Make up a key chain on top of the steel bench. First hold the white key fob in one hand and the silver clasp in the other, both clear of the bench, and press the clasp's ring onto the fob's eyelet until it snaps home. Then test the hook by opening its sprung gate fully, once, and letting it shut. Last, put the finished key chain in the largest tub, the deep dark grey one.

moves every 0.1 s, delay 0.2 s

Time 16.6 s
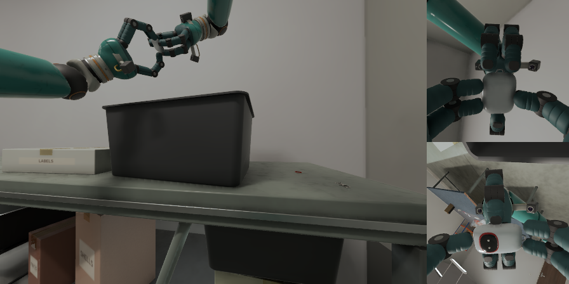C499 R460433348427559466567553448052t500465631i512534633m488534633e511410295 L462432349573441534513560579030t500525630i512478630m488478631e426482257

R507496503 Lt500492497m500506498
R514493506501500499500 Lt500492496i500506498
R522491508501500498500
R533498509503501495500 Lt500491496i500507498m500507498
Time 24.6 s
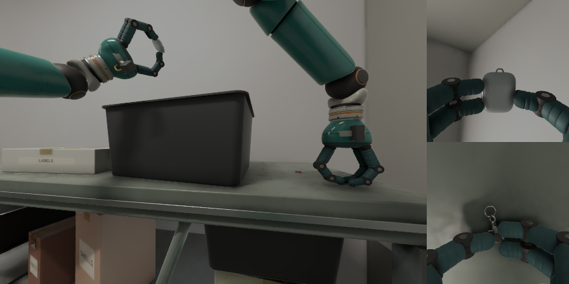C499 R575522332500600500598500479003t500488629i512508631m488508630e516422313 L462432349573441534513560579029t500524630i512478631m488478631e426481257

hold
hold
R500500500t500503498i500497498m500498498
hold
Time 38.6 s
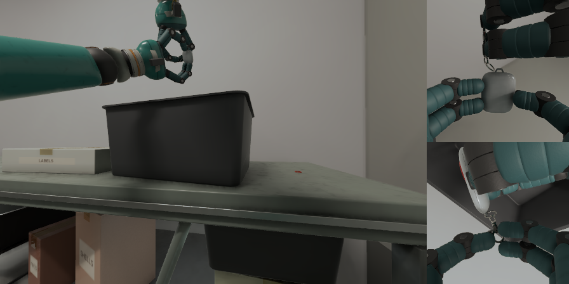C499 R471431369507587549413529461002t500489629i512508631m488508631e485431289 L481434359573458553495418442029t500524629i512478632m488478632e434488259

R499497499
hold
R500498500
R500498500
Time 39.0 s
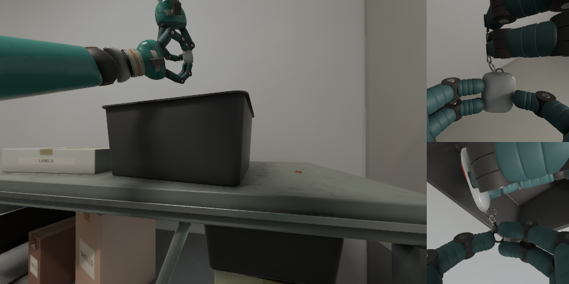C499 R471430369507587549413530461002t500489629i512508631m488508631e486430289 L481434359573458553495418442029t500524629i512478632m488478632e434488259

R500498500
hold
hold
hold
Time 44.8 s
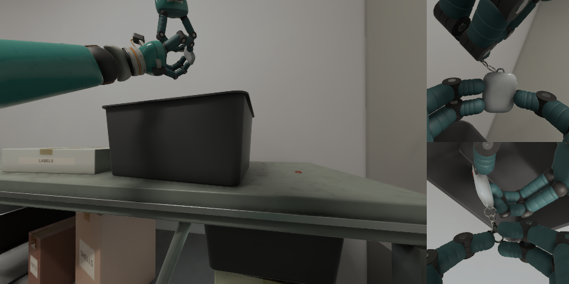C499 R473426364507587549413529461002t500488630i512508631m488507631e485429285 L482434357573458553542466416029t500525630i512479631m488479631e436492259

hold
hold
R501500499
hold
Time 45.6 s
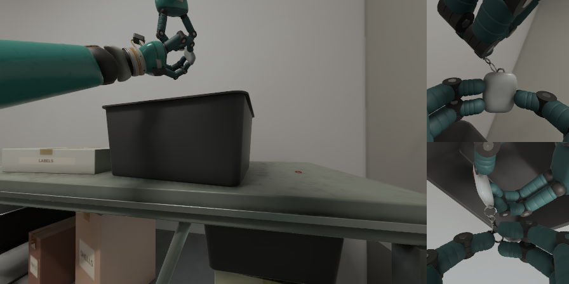C499 R473425363507587549413529461002t500488630i512508631m488507631e485428285 L483435357574458553542466416029t500525630i512479631m488479631e436492259

hold
Rt500504498i500497499m500498499
hold
hold
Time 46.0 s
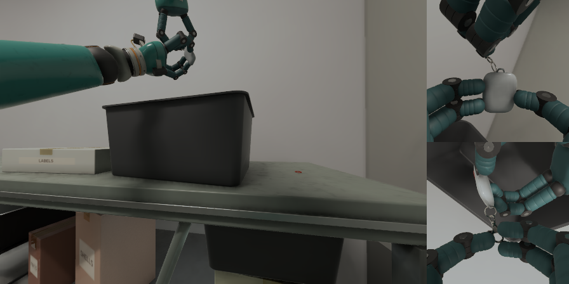C499 R473425363507587549413529461002t500488630i512508631m488507631e485428285 L483435357573458553542466416029t500525630i512479631m488479631e436492259

hold
hold
R501502500
hold
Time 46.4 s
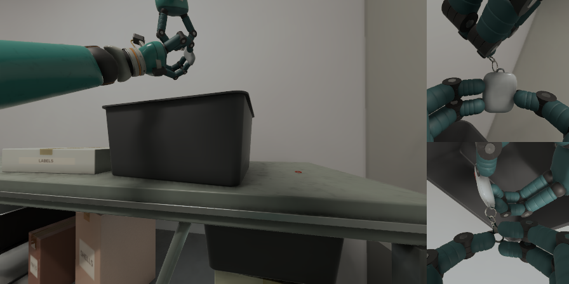C499 R473425363507587549413529461002t500489630i512508631m488508631e485428285 L482435357573458553542466416029t500525630i512479631m488479631e436492259

R500502501t500503498m500497498
Rm500496497
R500501500t500504497
hold
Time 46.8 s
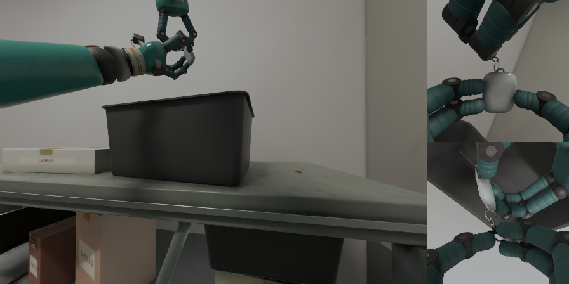C499 R473426363507587549413529461001t500489630i512507630m488508631e485429285 L482435357573458553542466416029t500525630i512479631m488479631e436492259

hold
hold
hold
R499501501
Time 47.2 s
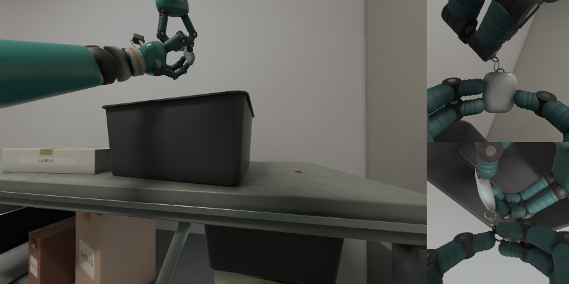C499 R474426363507587549413529461001t500489630i512507630m488508631e485429285 L482435357573458553542466416029t500525630i512479631m488479631e436492259

R498501502
R498502503
R499502503
R500502502
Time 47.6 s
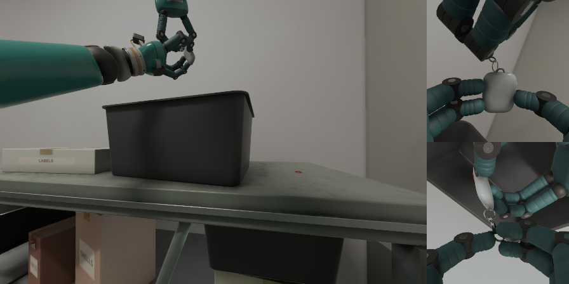C499 R473426364507587549413529461001t500489630i512507630m488508631e485429285 L482435357573458553542466416029t500525630i512479631m488479631e436492259

R500502501 Lt500488493
R500502501
hold
hold
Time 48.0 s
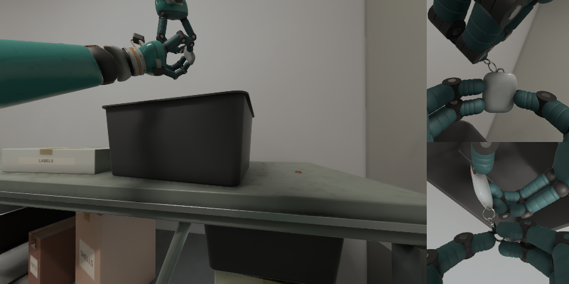C499 R473427364507587549413529461001t500489630i512507630m488508631e485429286 L482434357573458553542466416029t500525630i512479631m488479631e436492259

hold
hold
hold
hold
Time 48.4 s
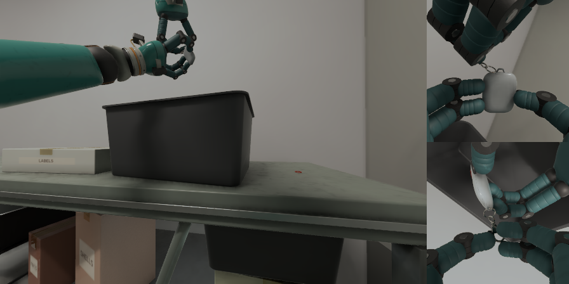C499 R473427365507587549413529461001t500489630i512507631m488507631e485429286 L482434357573458553542466416029t500525630i512479631m488479631e436492259

R500499499
R499498499
R499497498
R500497498
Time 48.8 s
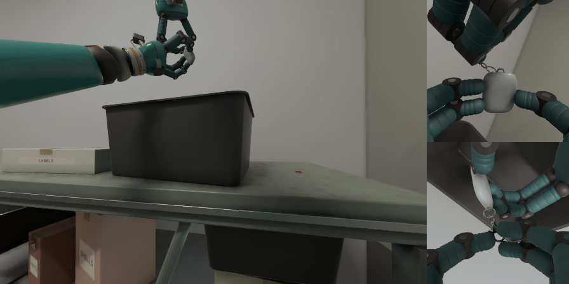C499 R473427365507587549413529461001t500489630i512507631m488507630e485429286 L482434357573458553542466416029t500525630i512479631m488479631e436492259

R499497500
R497498502t500503498m500496498 L500500500498501499500
R496499504 L500500500490506493500
R496500505 L500499500481511486500
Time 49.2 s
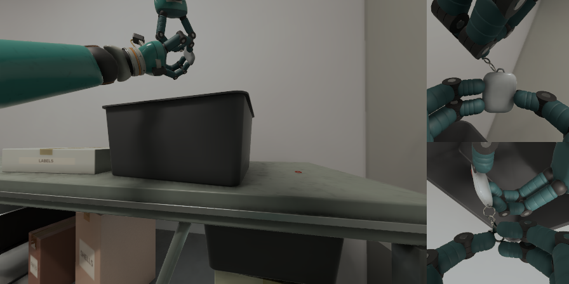C499 R472425364507587549413529461001t500489629i512507631m488507630e486428286 L482435357573458554542466416029t500525630i512479631m488479631e436492259

R497501505 L500500500477514482500
R498503505t500504498 L501500500476514482500
R499504505 L500500500477513483500
R499504504 L500500500481511486500
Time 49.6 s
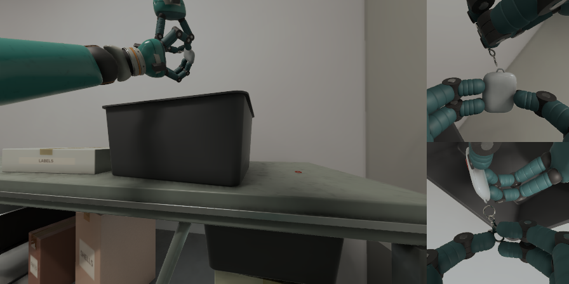C499 R471426366507587549413529461001t500489630i512507631m488507630e487428288 L482435357573458553519437425029t500525630i512479631m488479631e435491259

L500500500489506492500t500488492i500507498m500507498
R500501500 L500500500496502497500
hold
hold
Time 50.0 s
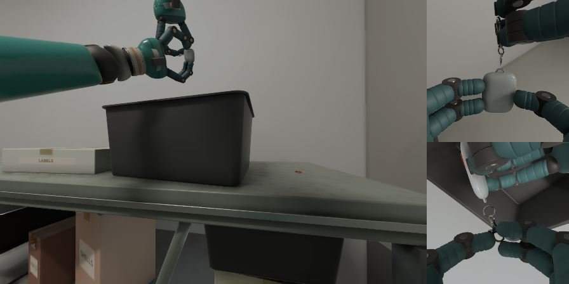C499 R470427368507587549413529461001t500489630i512507631m488507630e487428289 L482434357573458554498420440029t500524630i512478631m488478631e433490258

L500500500502499502500
R501499499 L500500500504498503500t500489494i500509496m500509496
R502499499
R502500499
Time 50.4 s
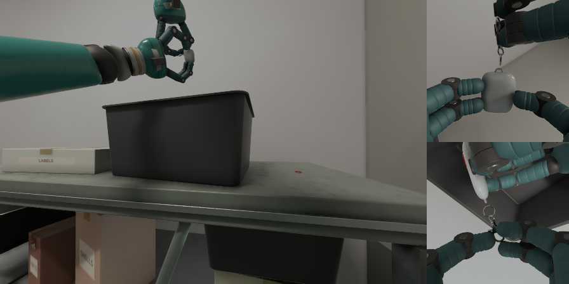C499 R471427368507587549413529461001t500489630i512507631m488507630e487428289 L482434357573458554500421439029t500524629i512478632m488478632e433490258

hold
hold
hold
hold
R500501500
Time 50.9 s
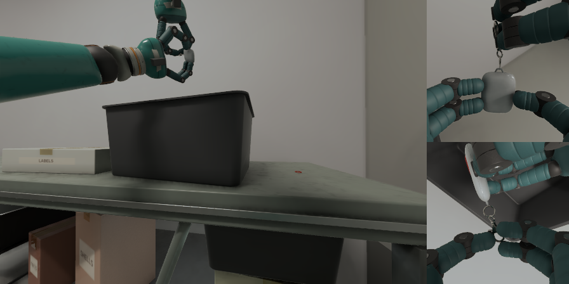C499 R471427367507587549413529461001t500489630i512507631m488507630e487429288 L482434357573458553501422438029t500524629i512478632m488478632e433490258

R500501499
hold
R501500500
R501500500 L500500500
hold
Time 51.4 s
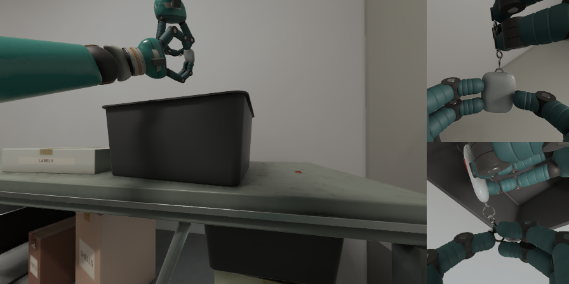C499 R471427367507587549413529461001t500489630i512507631m488507630e486429288 L482434357573458553501422438029t500524629i512478632m488478632e433490258

hold
hold
R501501499
hold
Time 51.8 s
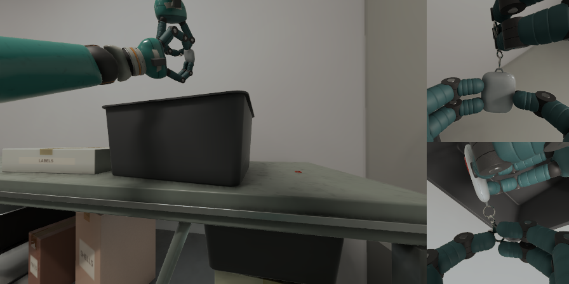C499 R471427367507587549413529461001t500489630i512507631m488507631e486429288 L482435357573458553501422438029t500524629i512478632m488478632e433490258

Lt500490495m500510495
hold
hold
R499498500
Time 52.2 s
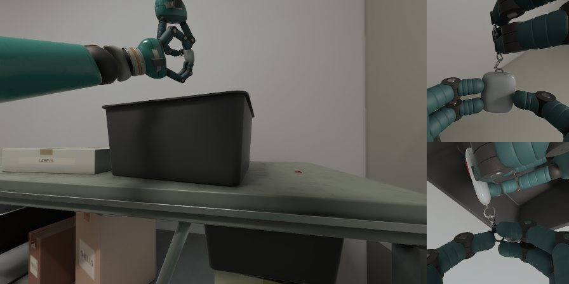C499 R472428367507587549413529461001t500489630i512507631m488507631e486429288 L482434357573458553501422438029t500524629i512478632m488478632e433490258

R498496499
R499494498
R500494496
R502497496
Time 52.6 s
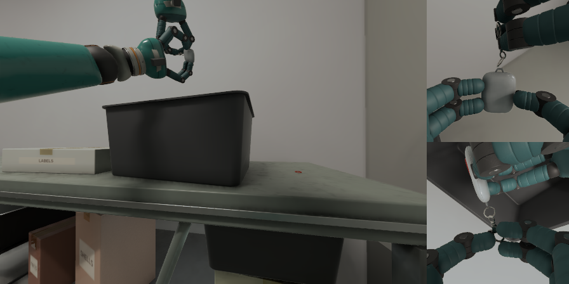C499 R471426366507587549413529461001t500489630i512507631m488507631e487428288 L482434357573458553501422438029t500524629i512478632m488478632e433490258

R502500497
R501503500
R500504503
R500505504
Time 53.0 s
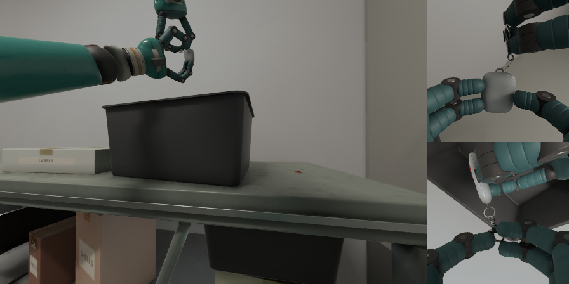C499 R472425365507587549413529461001t500489630i512507631m488507631e487428287 L482434357573458553501422438029t500524629i512478632m488478632e433490258

R500505504
R500504504
R499504504
R500504504
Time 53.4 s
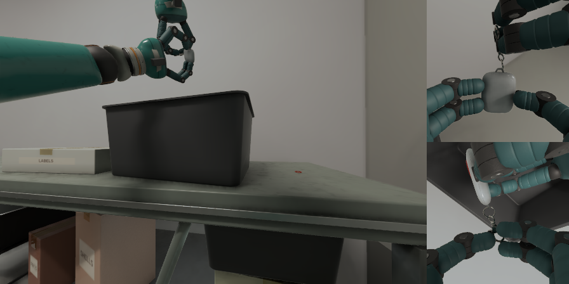C499 R472428367507587549413529461001t500489630i512507631m488507631e486429288 L482434357573458553501422438029t500524629i512478632m488478632e433490258

R500505503
R501504502
R501503500e498500494
R502502499e498499494
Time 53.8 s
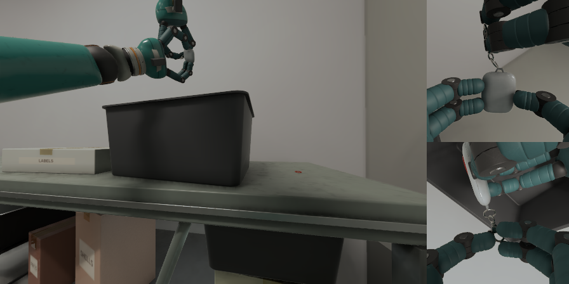C499 R472429368507587549413529461001t500489630i512507631m488507631e486430288 L482434357573458553501422438029t500524629i512478632m488478632e433490258

R502501498e498500496
R501501499e499501499
Re500500499
hold
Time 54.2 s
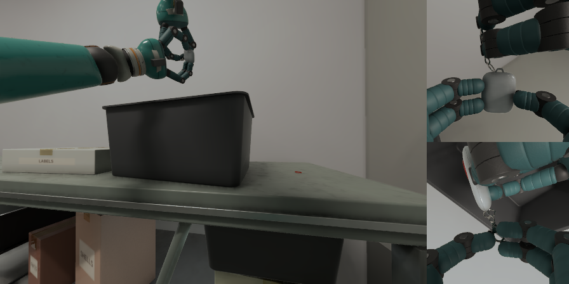C499 R472431368507587549413529461001t500489630i512507631m488507631e485431287 L482435357573458553501422438029t500524629i512478632m488478632e433490258

hold
hold
R500499500
R499498499
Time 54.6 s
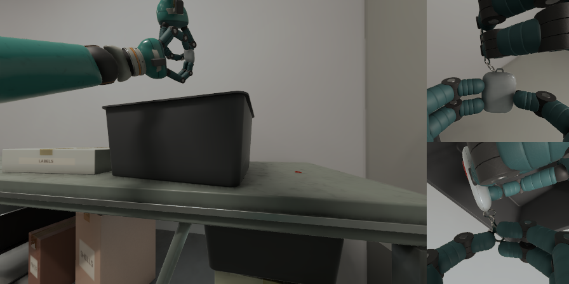C499 R472430368507587549413529461001t500489630i512507631m488507631e485430286 L482435357573458553501422437029t500524629i512478632m488478632e433490258

R499497499
R499497499
R498497500
R497498502 L500500500499501499500t500490496i500509495
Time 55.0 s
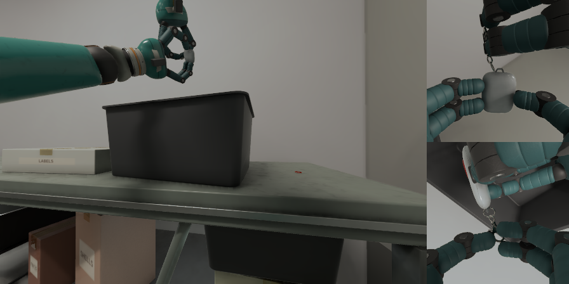C499 R472430368507587549413529461001t500489630i512507631m488507630e485430287 L482435357573458553501422437029t500524629i512478632m488478631e433490258

R497500503 L500500500494503496500
R498501503 L500500500489506492500
R499501502 L500500500488507491500
R500502501 L501500500490506492500
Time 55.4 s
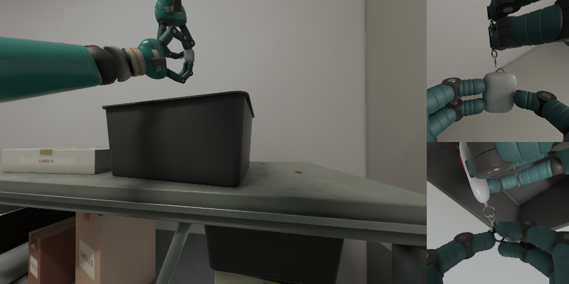C499 R471429368507587549413530461001t500489630i512507631m488507630e486429288 L482435357573458554496418442029t500525630i512479631m488479631e433490258

L501500500494504495500
L500500500
Lt500488494i500507497m500507497
hold
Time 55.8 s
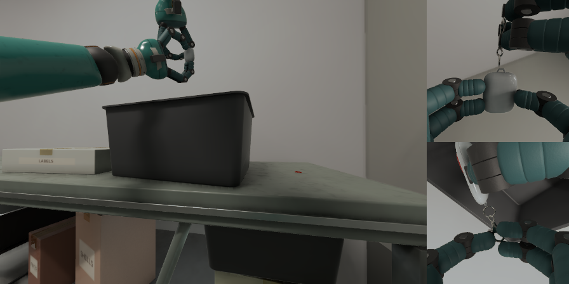C499 R471430369507587549413529461001t500489630i512507631m488507630e486429288 L482435357573458553484413454029t500525631i512479630m488479630e432490258

hold
R501499500
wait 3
R500499499
hold
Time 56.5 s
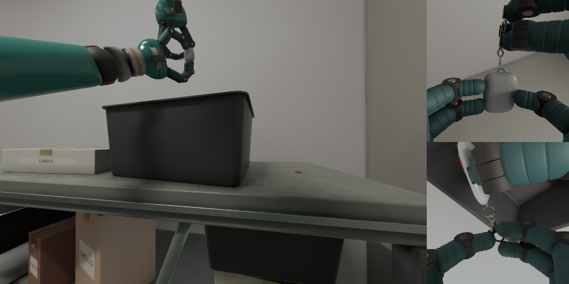C499 R471429369507587549413529461001t500489630i512507631m488507630e486429288 L482435357573458553484413454029t500525631i512479630m488479630e432490258

R500499499
hold
hold
R501500499
hold
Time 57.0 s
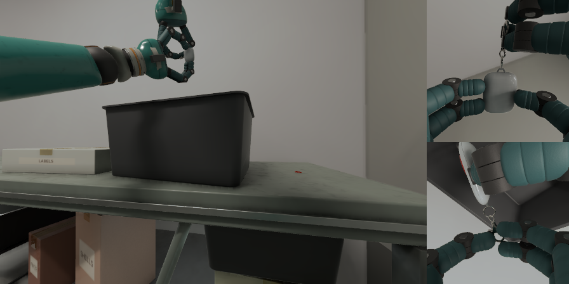C499 R471429368507587549413529461001t500489630i512507631m488507630e486429288 L482435357573458553484413454029t500525631i512479630m488479630e432490258

hold
Lt500487493i500507498
R500501500
hold
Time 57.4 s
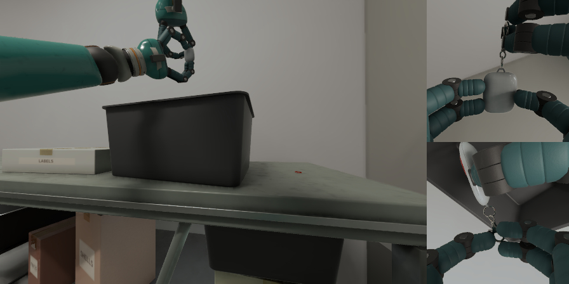C499 R471429368507587549413529461001t500489630i512507631m488507630e486429288 L482435357573458553484413454029t500525631i512479630m488479630e432490258

hold
hold
R501500499
hold
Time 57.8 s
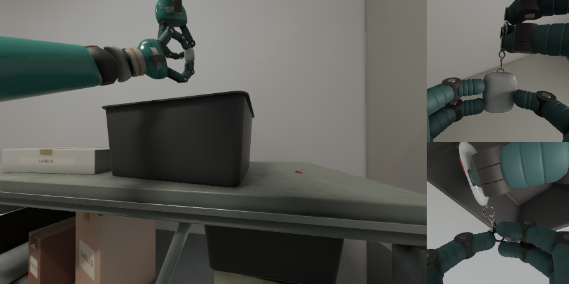C499 R471429368507587549413529461001t500489630i512507631m488507630e486429288 L482435357573458553484413454029t500525631i512479631m488479631e432490258

hold
Rt500504497m500497499
hold
hold
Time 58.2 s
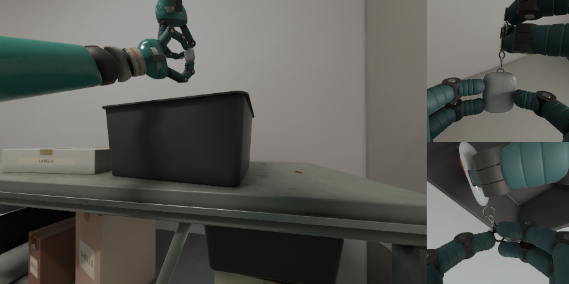C499 R472429368507587549413529461001t500489630i512507631m488507631e486429287 L483435357573458553484413453029t500525631i512479631m488479631e432490258

Rm500496498
R501500499t500505497i500497499
Rt500506496m500495498
hold
